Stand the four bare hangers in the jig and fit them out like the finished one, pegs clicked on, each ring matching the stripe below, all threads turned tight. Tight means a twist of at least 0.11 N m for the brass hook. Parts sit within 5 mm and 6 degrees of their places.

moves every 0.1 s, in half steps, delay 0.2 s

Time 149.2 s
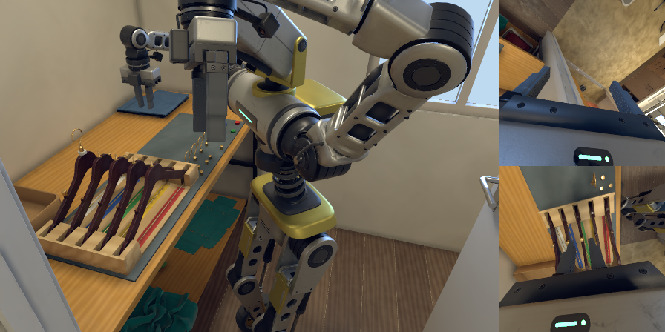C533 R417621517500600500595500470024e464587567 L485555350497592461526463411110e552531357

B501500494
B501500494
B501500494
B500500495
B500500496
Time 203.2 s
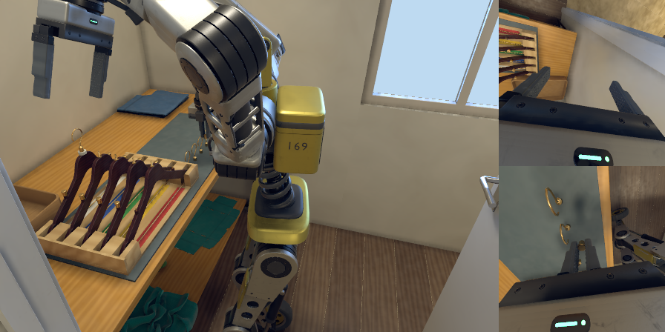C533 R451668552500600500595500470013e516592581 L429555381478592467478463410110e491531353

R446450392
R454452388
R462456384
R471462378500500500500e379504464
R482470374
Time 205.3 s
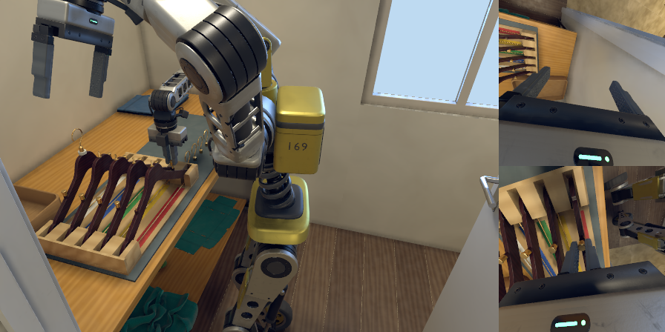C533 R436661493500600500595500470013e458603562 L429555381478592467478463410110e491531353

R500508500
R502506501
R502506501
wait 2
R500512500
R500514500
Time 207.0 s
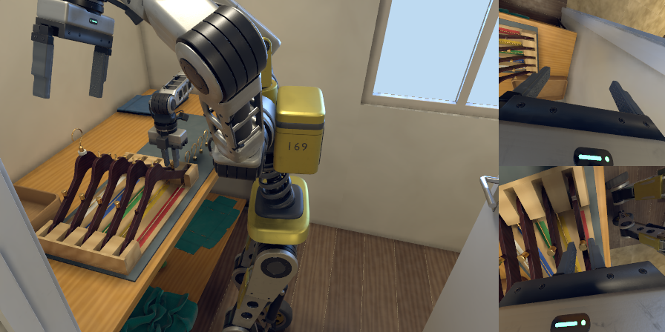C533 R436662493500600500595500470023e458604561 L429555381478592467478463410110e491531353

R500474500
R500488500
hold
R500500500
R500500500500500500477
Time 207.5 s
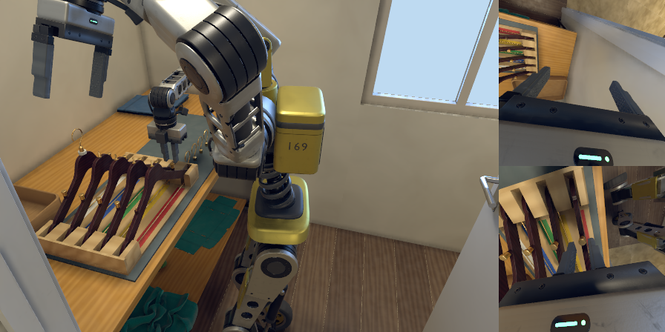C533 R436657493500600500595500470023e457602562 L429555381478592467478463410110e491531353

hold
hold
hold
R500502500
R500508500
R500512500
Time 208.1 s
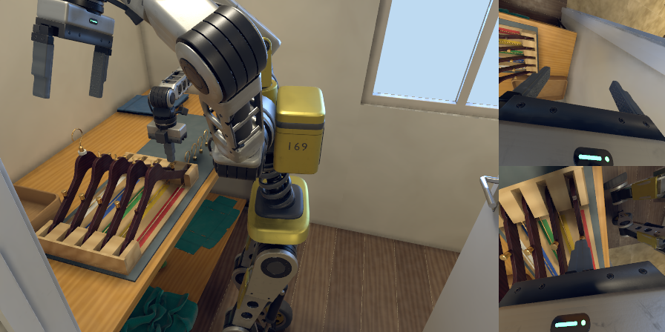C533 R436657493500600500595500470000e457602562 L429555381478592467478463410110e491531353

R500514500e500500500
R500516500
R500516500
R502522501
R500528500
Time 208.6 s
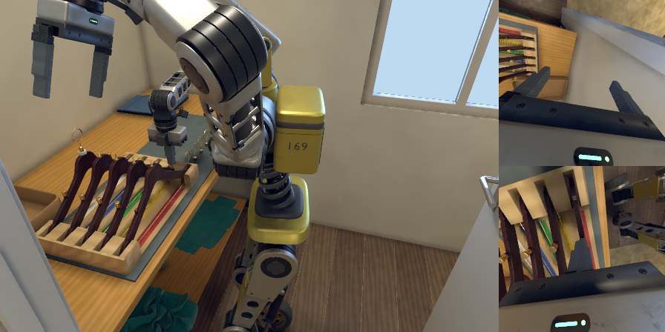C533 R436660493499600500595501470000e457603562 L429555381478592467478463410110e491531353

R500528500
hold
hold
hold
hold
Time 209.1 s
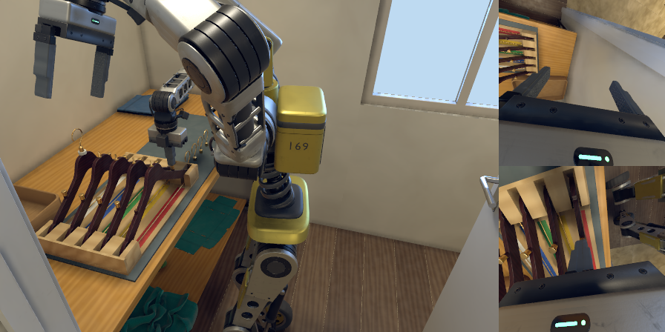C533 R436661493499600500595501470000e457603562 L430555381478592468478463410110e491531353

R503512500
R502496501500500497524
R501476508
R502460521500500500517
R505466559
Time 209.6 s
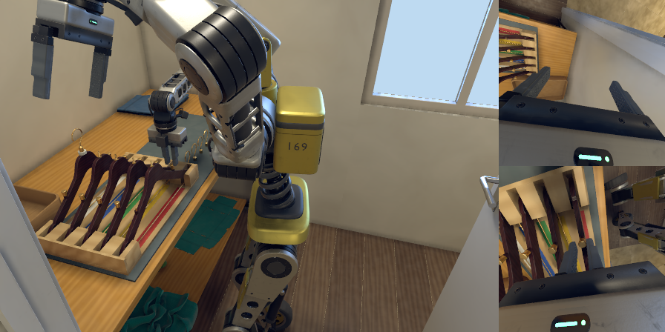C533 R436659493500600500595500470024e458602562 L429555381478592468478463410110e491531353

R507480598
R510494620
R512506627
R517514628
R518520626
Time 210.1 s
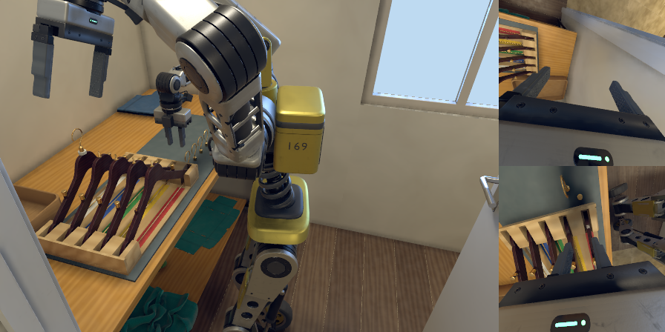C533 R438654519500600500595500470035e482597577 L429555381478592467478463410110e491531353

R521524626
R523526625
R525526624
R527528623
R530530623
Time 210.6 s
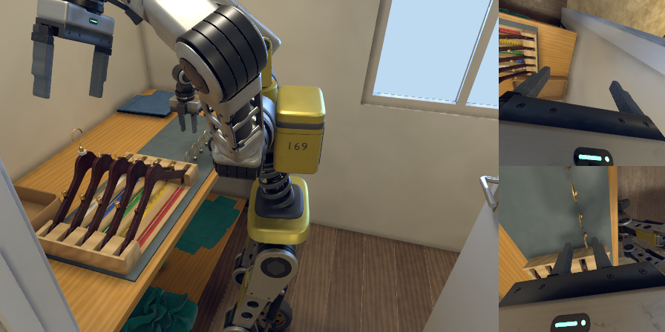C533 R445661553500600500595500470035e510593581 L429555381478592468478463410110e491531353

R531530621
R533530620e538494496
R535530619e527500498
R538530619e517500498
R541530618
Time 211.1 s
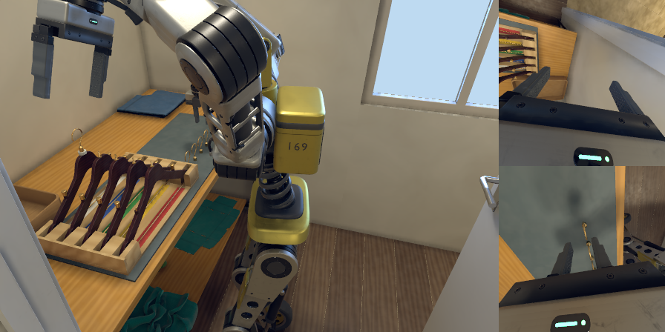C533 R455670589500600500595500470035e521590580 L429555381478592468478463410110e491531353

R544530618
R545528616
R545528614
R543532602
R531536571
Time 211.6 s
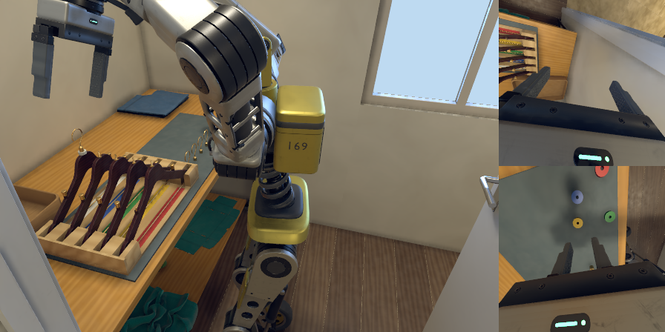C533 R466677618500600500595500470035e519591580 L429555381478592468478463410110e491531353

R516538539
R505524516
R502508504
hold
hold
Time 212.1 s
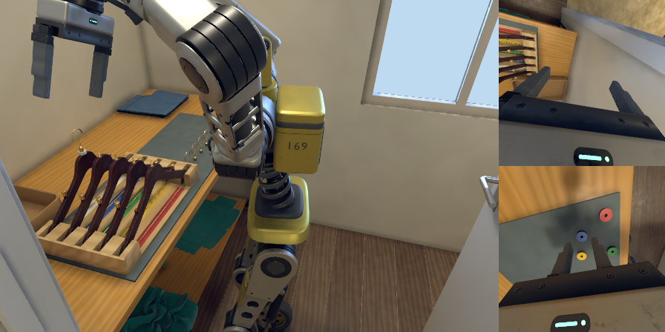C533 R471684628500600500595500470035e512594581 L429555381478592468478463410110e491531353

R498524499
R498548499
R500552500
R500540500
R500522500
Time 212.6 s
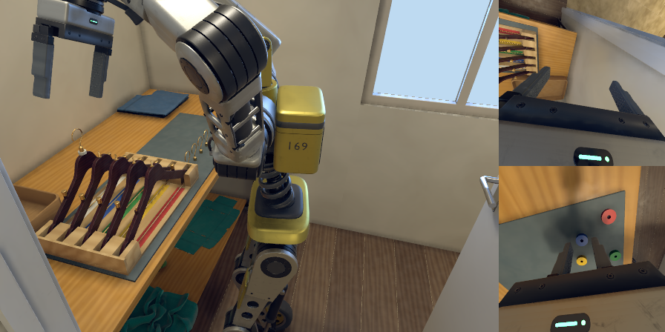C533 R471693628500600500595500470035e508597581 L429555381478592467478463410110e491531353

R500508500500500500465
hold
hold
hold
R500496500
R498482496
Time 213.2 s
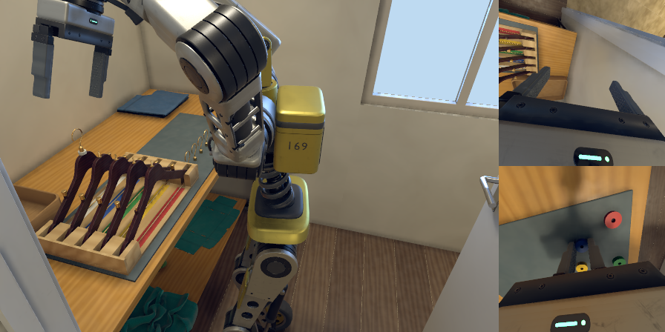C533 R471694628500600500595500470022e506598581 L429555381478592467478463410110e491530353

R492466484
R475458454500502500500
R458458423500506500500
R445458403500514500500
R441458398499524502500
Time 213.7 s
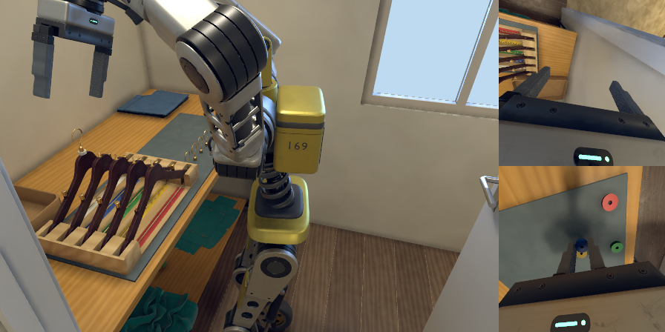C533 R465686619500600501595500468022e513593581 L429555381478592467478463410110e491530353

R441456395497532500500
R441456395498536499500
R441456395498538499500
R441454395500538500500
R443452397500538500500
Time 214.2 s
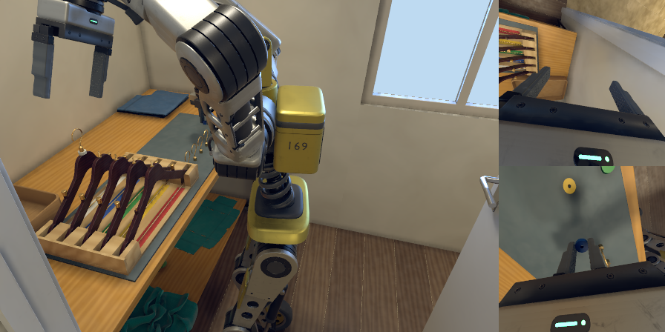C533 R448673588500600500580500440022e515591581 L429555381478592467478463410110e491530353

R443450397497538500500
R443450397497538500500
R443450399500538500500e434506501
R443450399500538500500e422500497
R443450399500538500500
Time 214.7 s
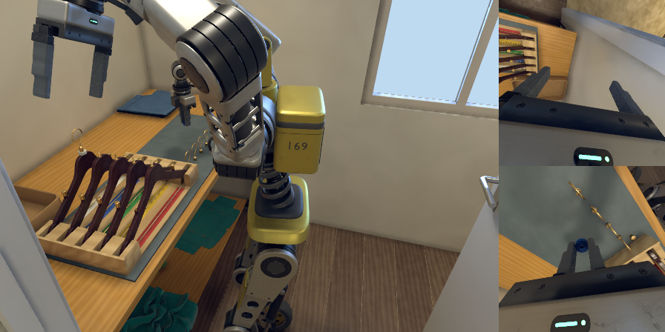C533 R432659560500600501555501416022e502594581 L429555381478592467478463410110e491530353

R444450398498538499500
R443450397498538499500
R441452398500538500500
R443454397499538502500
R443456397499538502500e404482448
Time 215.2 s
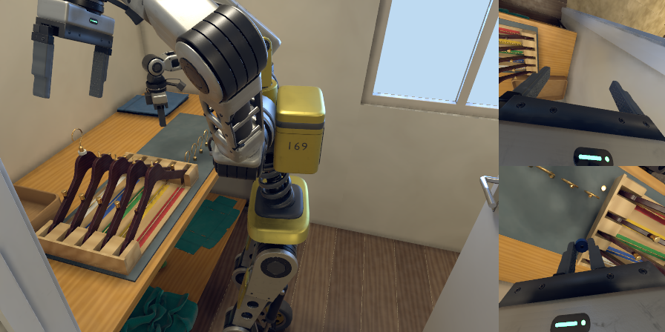C533 R417647536500600500526500403022e477593575 L429555381478592467478463410110e491531353

R441456395500538500500e407478437
R441460395500538500500e410480430
R441464395500538500500e417480420 Le499504502
R439466391499536502500
R439474391499532502500
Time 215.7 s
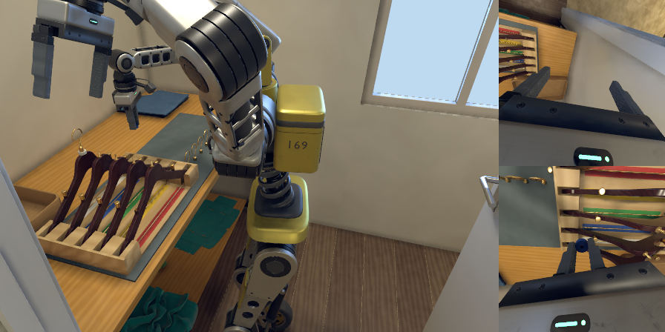C533 R401635507501600500490500400022e452588557 L429555381478592467478463410110e491530353

R441482393499524502500
R446496402499516502500
R460514430500508503500
R478530463
R490524487
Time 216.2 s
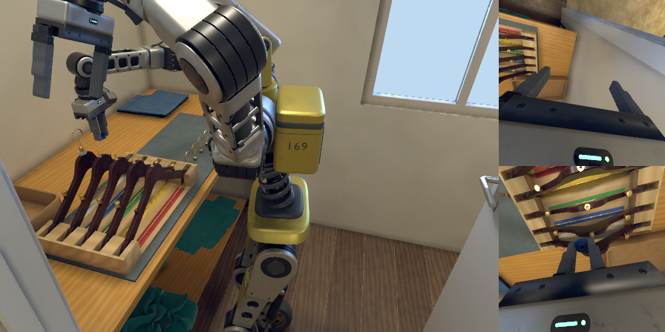C533 R387632481500600500470500404022e437586532 L429555381478592467478463410110e491531353

R497510498
hold
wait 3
R502500501
hold
hold
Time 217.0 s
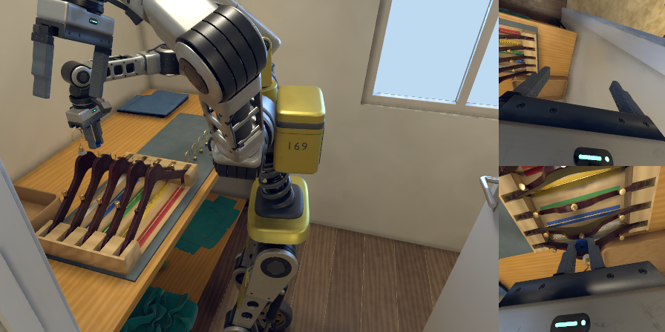C533 R385635479500600500471500404022e436587531 L429555381478592467478463410110e491531353

hold
R499514502
R497526500
R498528499e500506500
R500522500
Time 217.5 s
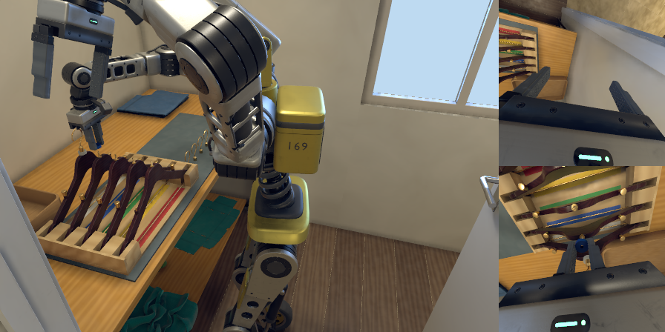C533 R385638480500600500471500404022e436589531 L429555381478592467478463410110e491531353

R500522500
R500526500
R500518500
hold
hold
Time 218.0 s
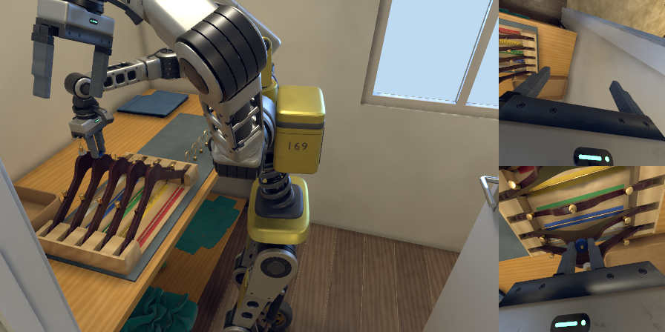C533 R385644479500600500471500404022e436591531 L429555381478592467478463410110e491531353

hold
R500500500498500499514
hold
hold
hold
R502488501
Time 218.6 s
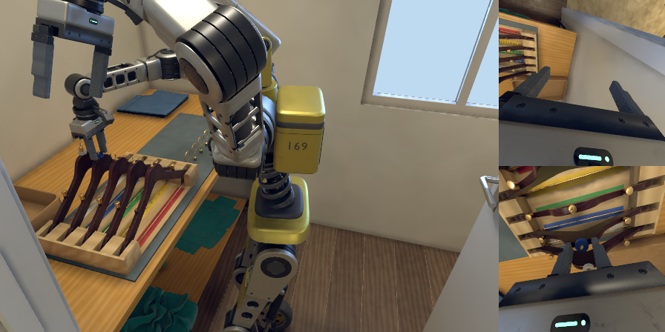C533 R385644479500600499471499404036e436591531 L429555381478592467478463410110e491531353

R502466501
R516456522
R539464557
R559484587
R573502600e562500607
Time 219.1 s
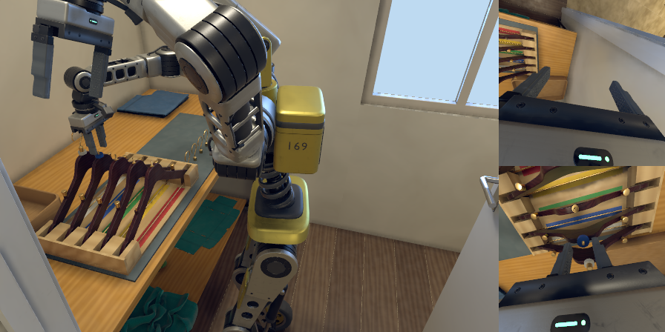C533 R389637485500600500471500404036e439588538 L429555381478592468478463410110e491531353

R576516602501500498500e571504601
R576524602e582510597
R575530604
R575534604
R574538601
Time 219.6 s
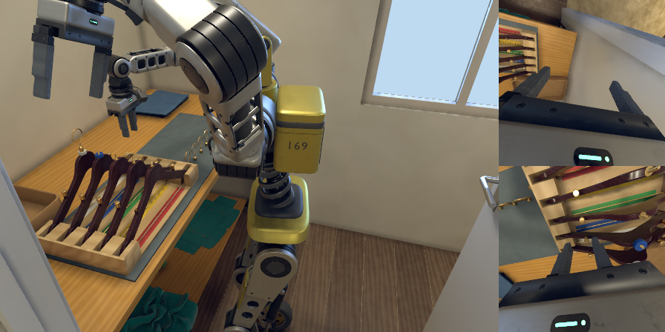C533 R407640510500600500471500404036e460590564 L429555381478592468478463410110e491530353

R573538600
R571540599
R573542600
R573542600
R571542599
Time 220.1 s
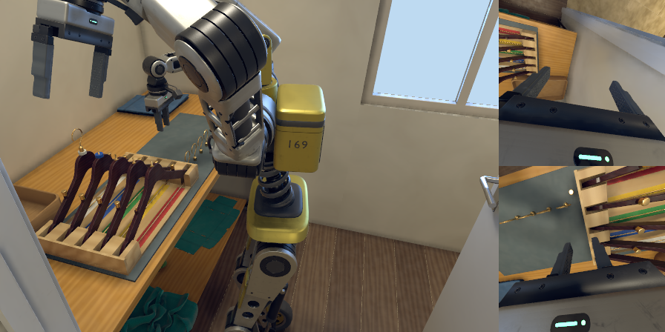C533 R427650537500600500471500404036e490593579 L429555381478592468478463410110e491530353

R571542599e605496507
R571542599e600494497
R571542599e589490495
R571540599e580488490
R571540599
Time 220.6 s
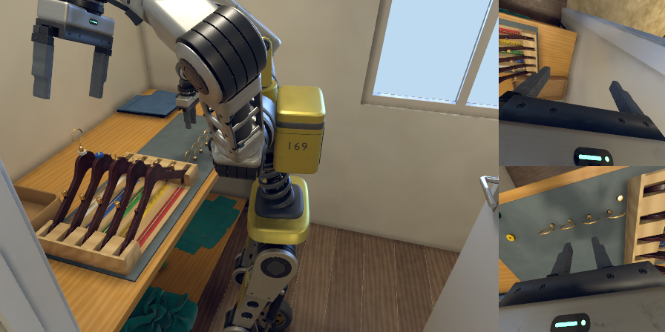C533 R447662564500600500471500404036e518591580 L429555381478592468478463410110e491531353

R571540599
R573538600
R573536600
R571536599e523500492
R568536596e514504495
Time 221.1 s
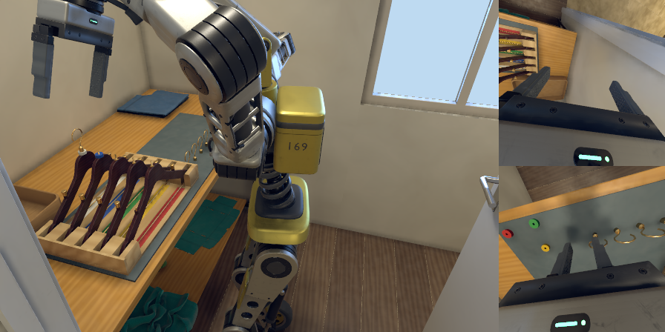C533 R467673591500600500471500404036e532588576 L429555381478592468478463410110e491531353

R554536578e503506500
R536540549
R515532524
R507514508
R502502501
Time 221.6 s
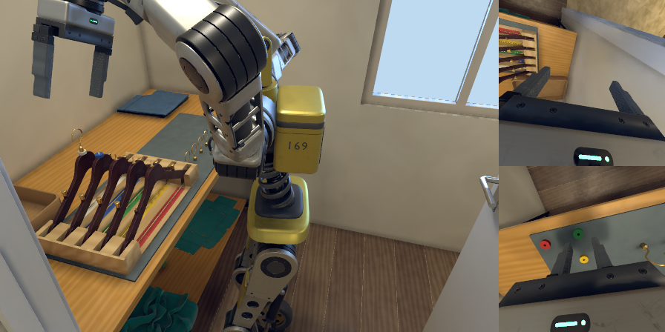C533 R482683610500600500471500404036e532589577 L429555381478592467478463410110e491530353

hold
hold
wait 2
R500500497
hold
R498500499
